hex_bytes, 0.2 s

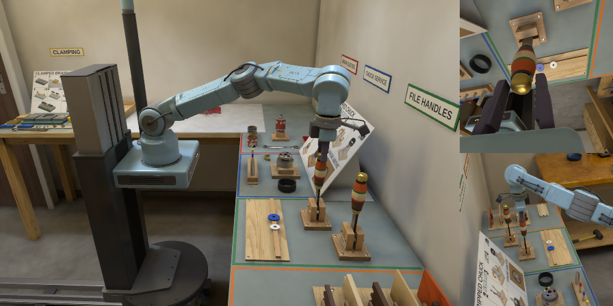R 248 362 777, -1 100 -1, -7 -1 -100, 36. Base. Camera 592, -1 41 91, 100 2 0

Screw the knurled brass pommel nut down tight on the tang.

8527F18008007F72F2802800800800
